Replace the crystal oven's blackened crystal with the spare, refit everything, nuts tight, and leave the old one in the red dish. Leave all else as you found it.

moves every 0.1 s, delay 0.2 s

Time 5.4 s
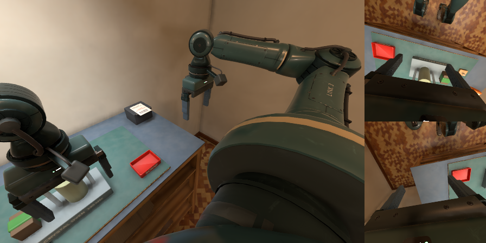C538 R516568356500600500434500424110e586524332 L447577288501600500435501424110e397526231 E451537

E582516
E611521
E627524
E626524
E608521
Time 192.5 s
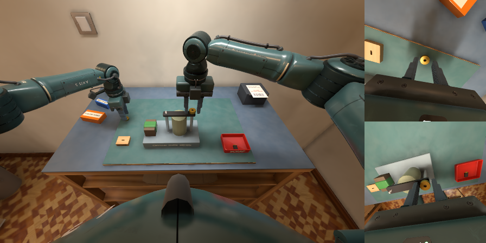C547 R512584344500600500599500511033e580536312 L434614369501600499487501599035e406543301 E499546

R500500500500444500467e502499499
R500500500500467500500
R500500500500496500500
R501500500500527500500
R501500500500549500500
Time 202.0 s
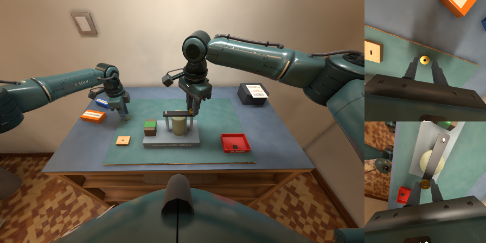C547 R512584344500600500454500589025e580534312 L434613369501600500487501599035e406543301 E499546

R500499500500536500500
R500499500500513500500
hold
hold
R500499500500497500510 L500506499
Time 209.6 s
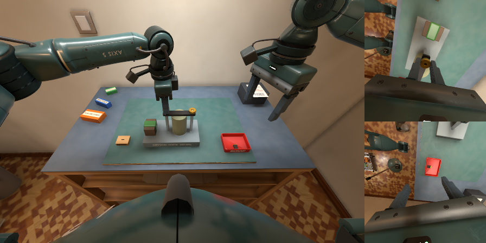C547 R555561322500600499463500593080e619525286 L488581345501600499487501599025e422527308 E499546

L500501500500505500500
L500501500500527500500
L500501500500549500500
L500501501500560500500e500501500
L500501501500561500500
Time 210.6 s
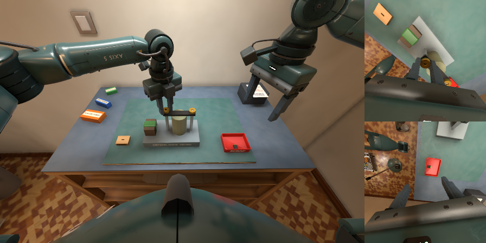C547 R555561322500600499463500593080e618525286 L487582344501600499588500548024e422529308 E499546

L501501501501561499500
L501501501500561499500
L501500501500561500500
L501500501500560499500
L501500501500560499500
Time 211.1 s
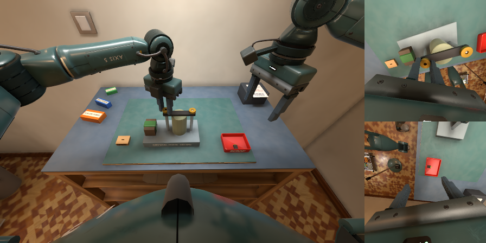C547 R555561322500600499463500593080e619525286 L487583344501600499582499442024e422531309 E499546

L501500501500561499500
L501500501500561499500
L501500501500561499500
L501500500500561500500
L501500500501560500500e500498500
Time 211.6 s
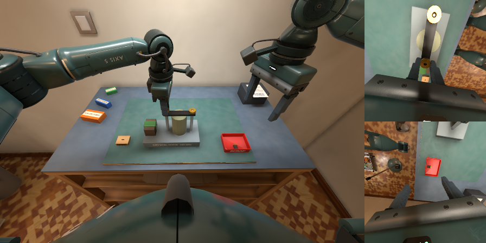C547 R555561322500600499463501593080e619525286 L487583344501600499484499401024e422532309 E499546

L501500500500560499500
L501500500500561499500
L501500500500561499500
L501500500500560499500
L501500500500560499500
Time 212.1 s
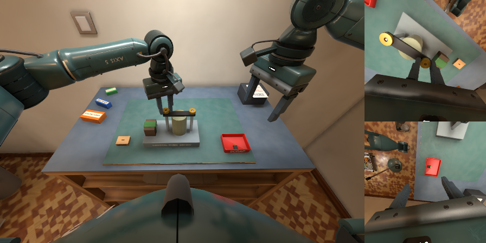C547 R555561322500600499463501593080e619525286 L487583344501600499404500472024e422533309 E499546

L501500500500561499500
L501500500500557499500
L500500500500535499500
L500500500500513500500
hold
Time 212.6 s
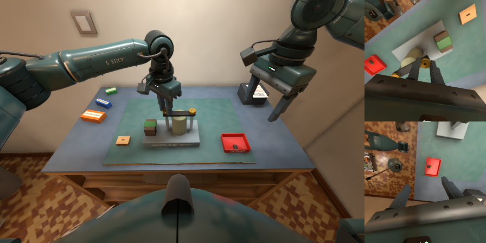C547 R555561321500600499463501593080e619525286 L487583344501600499432501573024e422534309 E499546

hold
L500500500500497500510
L500500500500491500509
L500500500500471500500
L500500500500451500500
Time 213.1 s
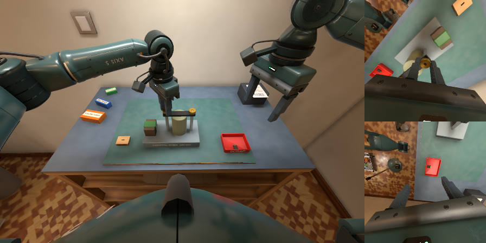C547 R555561321500600499463501593080e619525286 L487583344501600499439501579030e422534309 E499546

L500500500500442500500
L500500500500440500500
L500500500500439500500e500497500
L500500500500439500500
L500500500500440500500
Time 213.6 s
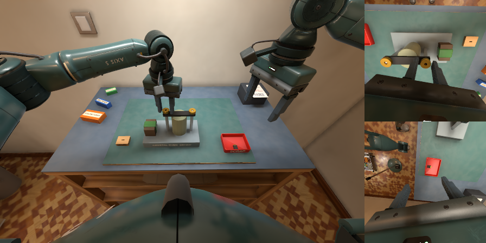C547 R555561321500600499463501593080e619525286 L487583344501600499400501508033e422534309 E499546

L500500500499440500500
L500500500499439500500
L500500500500439500500e499495499
L500500500500439500500
L500499500500440500500
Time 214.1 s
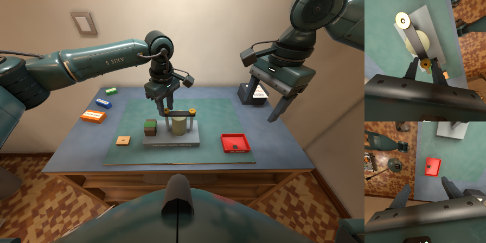C547 R555561321500600499463501593080e619525286 L488583344501600499450499414033e422534309 E499546

L500500500500440500500
L500501500500440500500
L500500500500439500500
L500500500500439500500
L499500500500439500500
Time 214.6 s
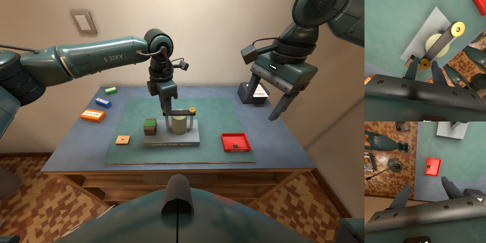C547 R555560322500600499463500593080e618525286 L488582344501600499556499417033e422531308 E499546

L499500500499440500500
L500500500499440500500
L501500500500440501500
L500500500500439501500
L500500500500439500500
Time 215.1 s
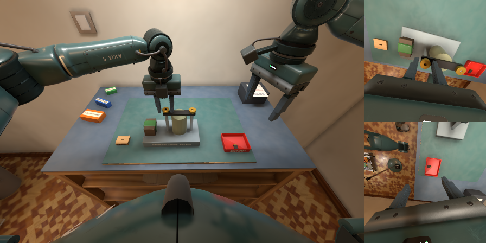C547 R555560321500600499463501593080e618525286 L487582344501600499599499514033e422530308 E499546

L500500500500439500500e499494499
L500500500500440500500
L500500500499440500500
L500500500499444500467
L500500500500467500500
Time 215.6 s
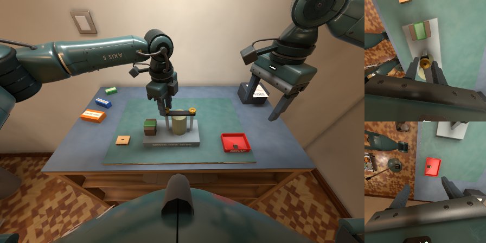C547 R555561322500600499463500593080e618525286 L488583344501600500530500595033e422528308 E499546

L500500500500496500500
L500500500500526500500
L500500500500549500500
L500500500500559500500
L500500501500560500500
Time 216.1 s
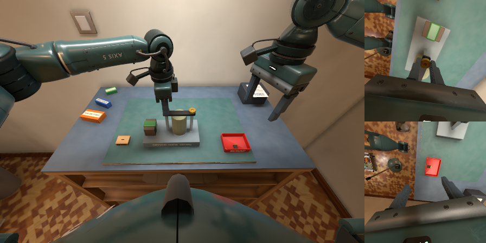C547 R555561322500600499463501593080e618525286 L487583344501600499496501600023e422528308 E499546

L500500501500560500500
L500500501501560499500
L500500501500561499500
L500500501500561500500
L500500501501560499500
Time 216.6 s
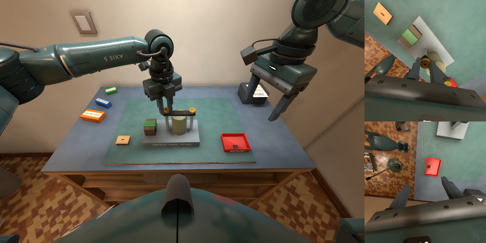C547 R555561322500600499463500593080e618525286 L487583344501600499587500549023e422530308 E499546

L501500501501560499500
L501499501501561499500
L501499501500561499500
L501499501500560499500e500499500
L501499501500560499500
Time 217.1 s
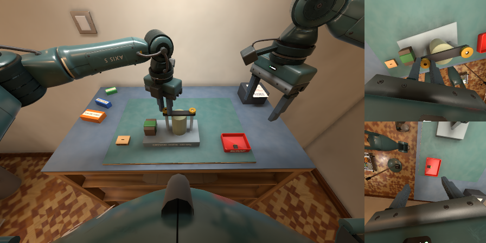C547 R555561322500600499463500593080e619525286 L487583344501600499582499442023e422531308 E499546

R500501500 L501499501500561499500
L501499501500561499500
L501499501500560499500
L501499500500560499500
L501499500500561499500
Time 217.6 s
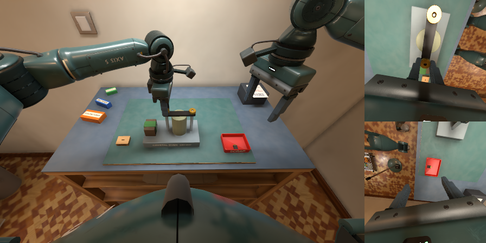C547 R555561321500600499463501593080e619525286 L487583344500600499483499401023e422532309 E499546

L501499500500561499500
L501499500500561499500
L501499500500560499500
L501499500500560499500
L501499500500561499500
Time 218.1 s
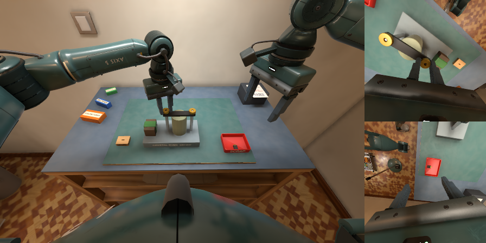C547 R555561321500600499463501593080e619525286 L487583344501600499404500472023e422534308 E499546

L501499500500561499500
L501499500500556500500
L501499500500535500500
L501499500500513499500
hold
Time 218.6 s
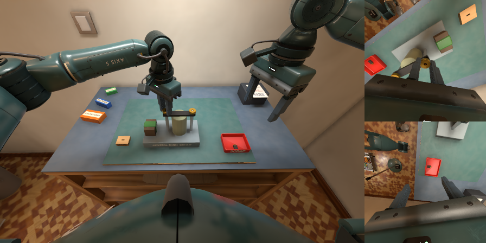C547 R555561321500600499463501593080e619525286 L487583344500600499431501573023e422534309 E499546

hold
L500499500500497500510
L501499500500491500500
L500499500500471499500
L500500500500451499500
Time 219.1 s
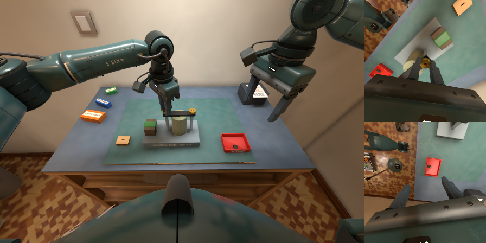C547 R555561321500600499463501593080e619525286 L487583344500600499439501579025e422534309 E499546

L499501500500442500500e500497500
L500500500499440500500
L500500500499440500500
L500500500499440500500
L500500500500439500500
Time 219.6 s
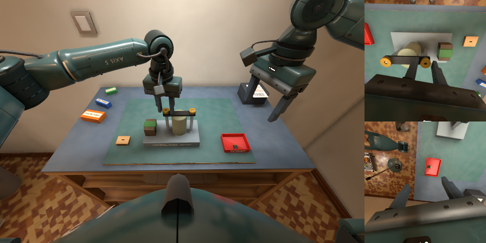C547 R555561321500600499463501593080e619525286 L488583345501600499400501508033e422533308 E499546

L500500500500439500500
L499500500500440500500
L499500500499440500500e501494500
L500500500499440500500
L501500500500439500500
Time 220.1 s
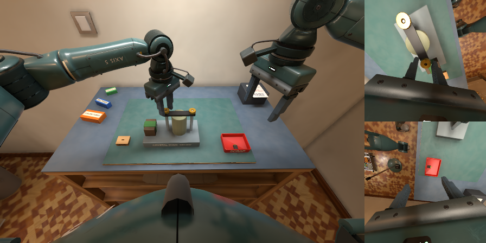C547 R555561321500600499463501593080e619525286 L487583345501600499450500414033e422533308 E499546

L500500500500439501500
L499500500500440501500
L500500500500440500500
L500500500500440500500
L500500500500440500500
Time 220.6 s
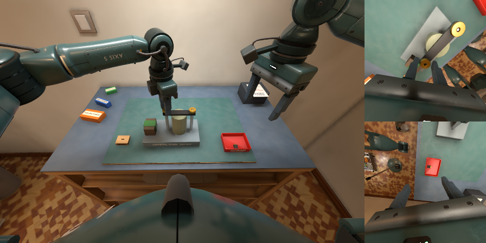C547 R555560321500600499463500593080e618525286 L487582344501600499556499417033e422530308 E499546

L500500500500439500500
L500500500500439500500
L500500500500440500500
L500500500499440500500
L500500500499440500500
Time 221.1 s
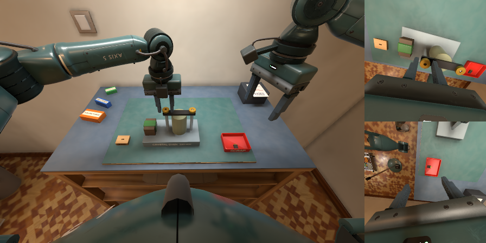C547 R555560321500600499463501593080e618525286 L487582345501600499599499515033e422529308 E499546

L500500500500440500500
L500500500500439500500
L500500500500439500500
L500500500499444501467
L500500500499468500500
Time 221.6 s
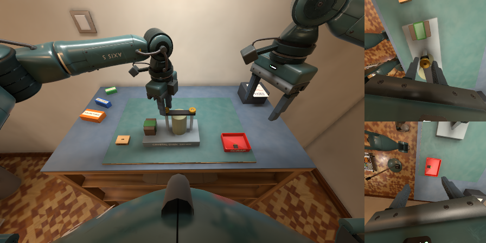C547 R555560321500600499463501593080e618525286 L488582345501600499530500595033e422528308 E499546

L500500500500496500500
L500500500501526500500
L500500500501549500500
L500500500500559500500
L500500501500560500500e500499500
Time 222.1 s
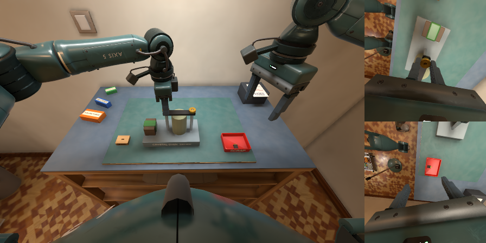C547 R555560321500600499463501593080e618525286 L488582344501600499496501600025e422528308 E499546

L500500501500560500500
L500500501501560500500
L500500501501561499500
L500500501500561499500
L500500501500561499500
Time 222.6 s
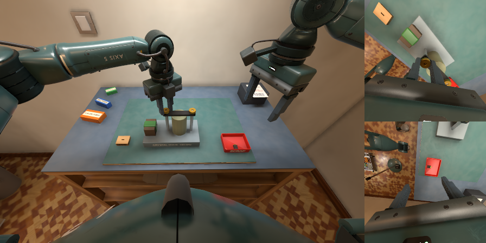C547 R555561321500600499463500593080e619525286 L488583344500600499587500549025e422529308 E499546

L501500501501560499500
L501500501501560499500
L501499501500561499500
L501499501500561499500
L501499501500560499500
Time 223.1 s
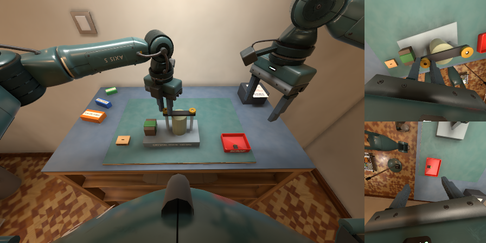C547 R555561321500600499463501593080e619525286 L487583344500600499582499443025e422531308 E499546

L501499501500560499500
L501499501500561499500
L501499501500561499500
L501499500500561499500
L501499500500560499500
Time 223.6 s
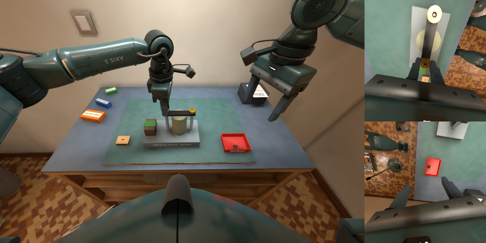C547 R555561321500600499463501593080e619525286 L487583344500600499484499401025e422532308 E499546

L501499500500560500500
L501499500500560500500
L501499500500561499500
L501499500500561499500
L501499500500561500500
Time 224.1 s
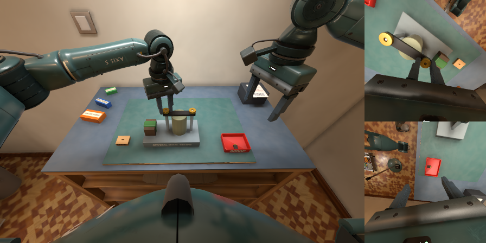C547 R555561321500600499463501593080e619525286 L487583344500600499404500472025e422533308 E499546

L501499500500561500500
L501499500500556499500
L500499500500535499500
L500499500500513499500
hold
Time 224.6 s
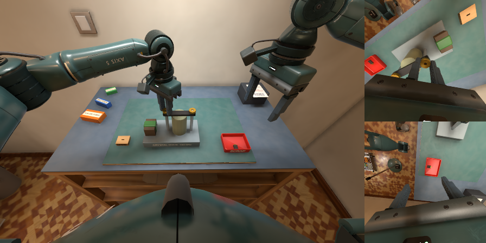C547 R555561321500600499463501593080e619525286 L487583344500600499431501573025e422534309 E499546

L500499500500500500500
L500499500500500500510
L500499500500497500508
L500499500500491500500e500497500
L500500500500471500500
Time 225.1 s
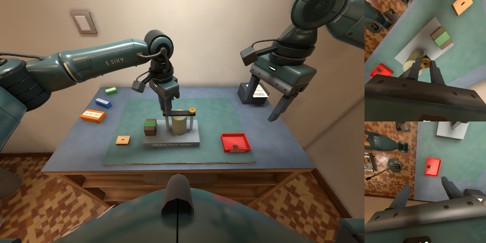C547 R555561321500600499463501593080e619525286 L487583344501600499440501580026e422534309 E499546

L500500500500451500500
L500501500500442500500
L500501500499440500500
L500500500499439500500
L500500500500439500500e501494500
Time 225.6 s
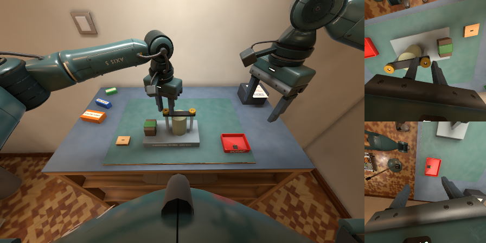C547 R555561321500600499463501593080e619525286 L488583345501600500405501530033e422534309 E499546

L500500500500440500500
L500500499500440500500
L500499500500440500500
L500500500500439500500
L500500500499439500500
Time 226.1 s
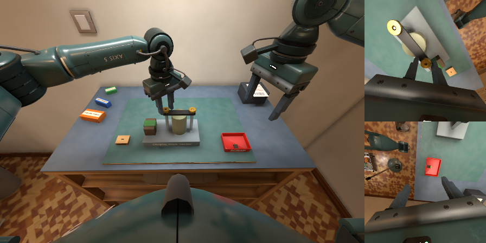C547 R555560321500600499463501593080e618525286 L488582344501600499432500427033e422531308 E499546

L500500500499440500500
L500500500500440500500
L500500500500439500500
L500500500500439500500
L500500500500440500500
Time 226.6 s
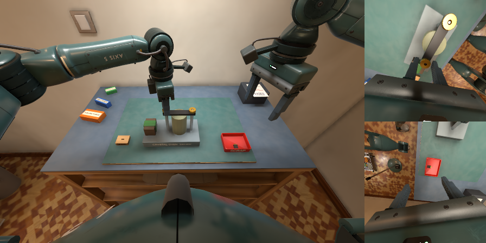C547 R555560321500600499463501593080e618525286 L488582344501600499536499407033e422531308 E499546

L500500500500440500500
L499500500500440501500
L499500500499440501500
L500500500500439500500
L500500500500439500500
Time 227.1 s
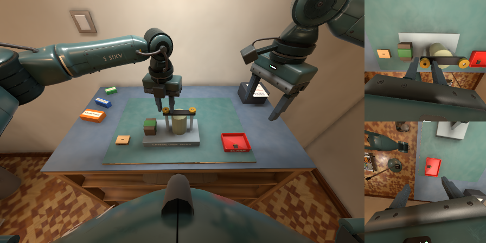C547 R555560321500600499463501593080e618525286 L487582345501600499600499492033e422530308 E499546

L500500500500440500500
L500500500500440500500e501493500
L500500500500439500500
L500500500499439500500
L500500500499444500467
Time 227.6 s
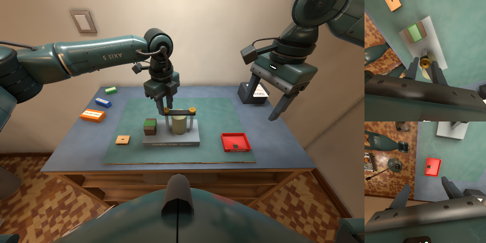C547 R555560321500600499463501593080e618525286 L487582345501600499551500586033e422528308 E499546

L500500500500467500500
L500500500500496500500
L500500501500527500500
L500500500500549500500
L500500500500559500500
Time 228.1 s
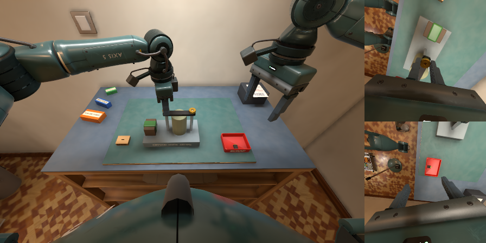C547 R555561321500600499463501593080e618525286 L487583344501600499482501598024e422528308 E499546

L500500500500561500500
L500500500500561499500
L501500500500560499500
L501500500501560499500
L501500500501561499500
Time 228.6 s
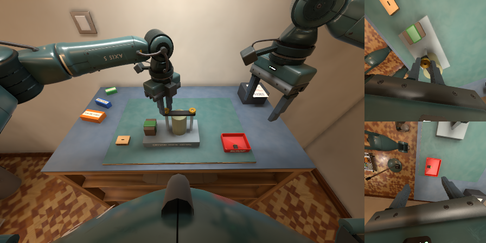C547 R555561321500600499463501593080e618525286 L487583344501600499575500566024e422529308 E499546

L500500500500561500500
L500500500500560500500
L500500500500560499500
L501500500500561499500
L501500500500561500500
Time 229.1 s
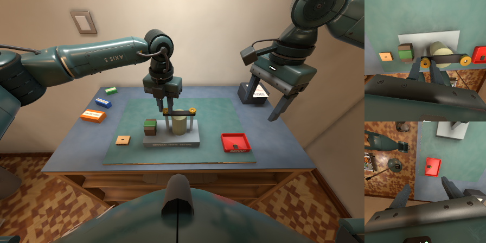C547 R555561321500600499463501593080e618525286 L487583344500600499593499462024e422531308 E499546

L501500500500560500500
L500500500500560499500
L500499500500561499500
L500499501500561500500e501498500
L500499501500560500500
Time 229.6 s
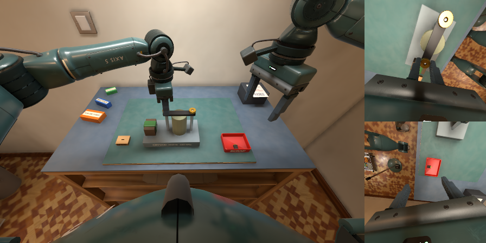C547 R555561321500600499463501593080e618525286 L487583344501600499506499400023e422532308 E499546

L500499501501560500500
L500499501501560500500
L500499501500561500500
L500499501500561499500
L501499501500560499500
